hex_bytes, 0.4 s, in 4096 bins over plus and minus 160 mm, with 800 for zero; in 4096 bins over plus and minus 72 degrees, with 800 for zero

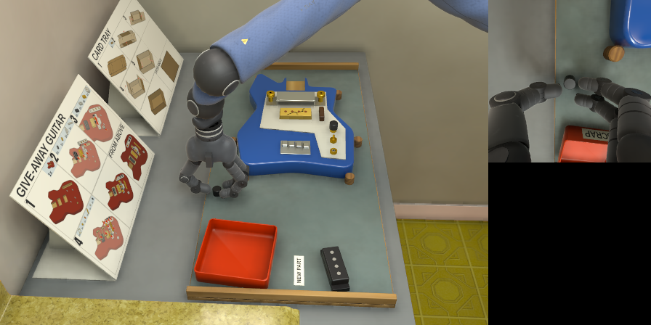R -106 884 880, 0 100 -1, 100 0 -6, 22, tips 0 -24 159, 15 23 160, -15 19 160. Base. Camera 911, -3 67 74, 100 5 0

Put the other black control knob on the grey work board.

803803788800800800DA1800800800800800800800800800800800800
